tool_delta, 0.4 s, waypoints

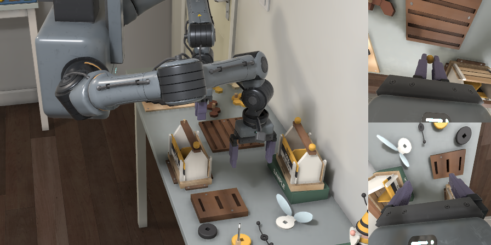R 205 993 1384, 0 100 0, -97 0 -24, 94. L 75 1073 1750, 0 100 0, 24 0 -97, 17. Base. Camera 1165, 1 53 85, 100 -2 0

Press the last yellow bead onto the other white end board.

R500501500501501500500 L482522425500500500483 B500501500
